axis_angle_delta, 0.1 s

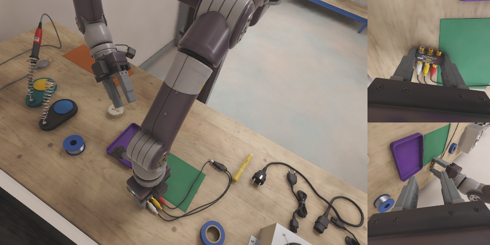R 453 14 130, 34 74 -58, -25 67 70, 44. L 596 209 18, 4 8 -100, -98 21 -2, 50. Camera 749 288 588, -58 -17 -79, -50 85 18

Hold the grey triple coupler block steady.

right position: 0.0 0.0 0.0
left position: 0.0 0.0 1.9; rotation: -0.45 0.13 0.88 0.6; gripper: 4.0
